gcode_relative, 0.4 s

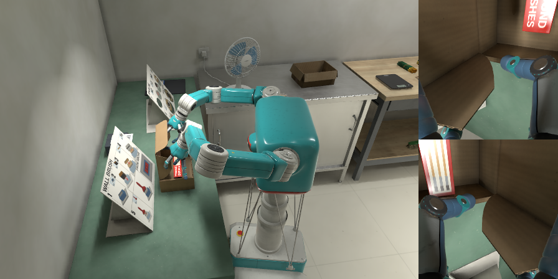R 561 -39 150, 47 16 -87, 79 -51 33, 44, tips 0 -27 124, 97 0 108, 0 30 124, -92 0 112. L 511 166 152, 48 7 -87, -47 -82 -33, 41, tips 0 27 123, 95 0 109, 0 -28 124, -93 0 111. Base. Camera 220 1138 1045, 9 -79 -60, -99 -10 -2

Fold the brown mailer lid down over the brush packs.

T1 G91 G1 X13.8 Y-20.2 Z0.7 A-0.3 B-0.1 C7.0 S33.4
T1 M100 (thumb) 0.0 0.9 -0.5
T1 M100 (index) -1.2 0.0 1.4
T1 M100 (middle) 0.0 -1.3 -0.2
T2 G91 G1 X2.1 Y24.7 Z0.0 A0.5 B0.2 C-7.0 S33.0
T2 M100 (middle) 0.0 -0.3 -0.4
